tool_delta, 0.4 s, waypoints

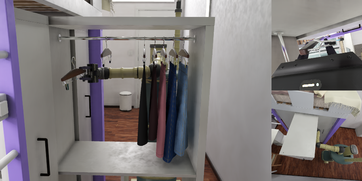R -299 173 1309, -48 -11 -87, 4 99 -15, 49. Camera 1381, 0 20 98, 100 -1 0

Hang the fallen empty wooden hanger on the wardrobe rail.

R491443509501500500491
